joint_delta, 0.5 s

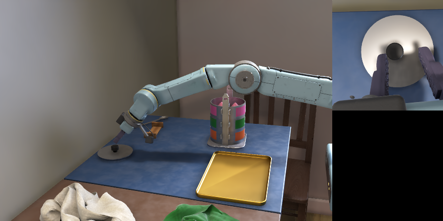R joints -7 72 5 39 -12 35 -11, 886 133 61, 62 13 -77, 20 -98 0, 39. Torso joints 465. Camera 290 1201 566, 34 -89 -32, -94 -34 -4

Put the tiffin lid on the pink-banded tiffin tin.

R473539461428492518550500
